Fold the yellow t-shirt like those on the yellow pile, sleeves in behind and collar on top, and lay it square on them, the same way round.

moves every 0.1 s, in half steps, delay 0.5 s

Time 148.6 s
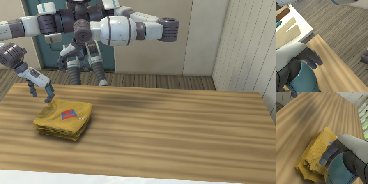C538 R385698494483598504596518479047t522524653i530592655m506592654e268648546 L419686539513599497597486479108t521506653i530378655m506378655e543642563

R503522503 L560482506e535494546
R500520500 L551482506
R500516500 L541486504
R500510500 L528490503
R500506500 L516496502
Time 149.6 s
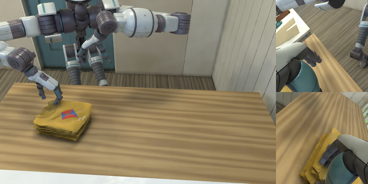C538 R391707500483598504596518479047t522524653i530592655m506592654e270649543 L447677542513599497597486479119t522514652i530370653m506370655e562642585

hold
hold
hold
hold
hold
R500502500
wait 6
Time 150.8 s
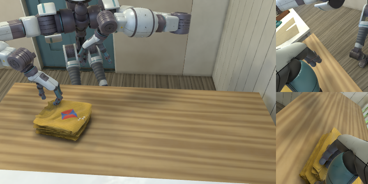C538 R391707500483598504596517479047t522524653i530592655m506592654e270649544 L447677542514599497597486479119t522514652i530370653m506370655e562642585

R497500499
R496502500
R492504501
R490504502
R488502503
R488500503
R488500503
R487500501
R489502500
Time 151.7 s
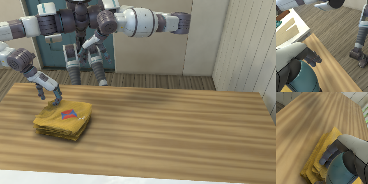C538 R390708500483598504596517479047t522524653i530592655m506592654e269649544 L448677542514599497597486479119t522514652i530370653m506370655e562642585

R492502501
hold
hold
hold
hold
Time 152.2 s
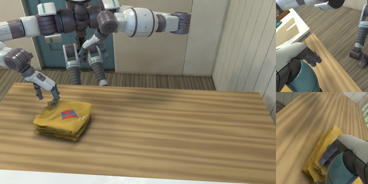C538 R387708501483598504596517479047t522524653i530592655m506592654e267650547 L447677542514599497597486479119t522514652i530370653m506370655e562642585

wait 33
R498500501
hold
R496500500
R494502501
R490502502
R486502504
R485502505
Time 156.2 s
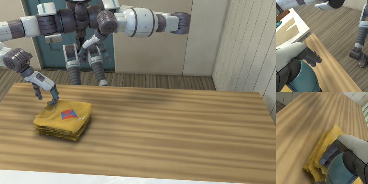C538 R386708501483598504596517479047t522524653i530592655m506592654e266651548 L447677542514599497597486479119t522514652i530370653m506370655e562642585

R484502503
R484500503
R482498504
R478494505
R476486504
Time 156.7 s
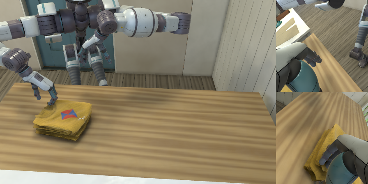C538 R384708501483598504596517479047t522524653i530592655m506592654e265651550 L447677542514599497597486479119t522514652i530370653m506370655e562642585

R476478504
R478472505
R480466504
R484460503
R488462503
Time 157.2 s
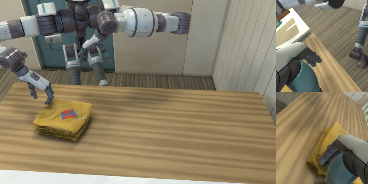C538 R379708503483598504596517479047t522524653i530592655m506592654e262653554 L448677542514599497597486479119t522514652i530370653m506370655e562642585

R492468501
R496476500
R498484501
R498494501
hold
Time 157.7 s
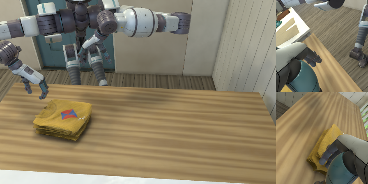C538 R374699504483599504596517479047t522524653i530592655m506592654e259653559 L447677542514599497597486479119t522514652i530370653m506370655e562642585

hold
hold
hold
hold
hold
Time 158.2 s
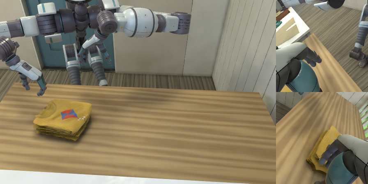C538 R373695504483598504596517479047t522524653i530592655m506592654e259653559 L447677542514599497597486479119t522514652i530370653m506370655e562642585

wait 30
R498494501t500499500i500501500m500501500
R496488502t500496500i500504500m500504500
R494478501t500492500i500507500m500508500
R490470502t500490500i500510500m500510500
R488464503t500489500i500511500m500511500
R486462504t500489500i500511500m500511500
R486460504t500488500i500511500m500511500
R488458503t500488500i500511500m500511500
R487458501t500488500i500511500m500511500
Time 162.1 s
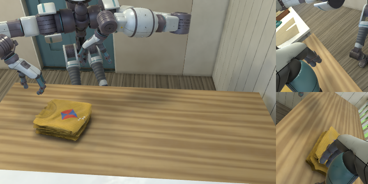C538 R372692504483598504596517479058t521519653i530597655m506598655e259652560 L447677542514599497597486479119t522514652i530370653m506370655e562642585

R487460501t500489500i500511500m500511500
R486462502t500490500i500509500m500511500
R488466503t500491499i500507499m500510500
R493476503i500505499
R496484500
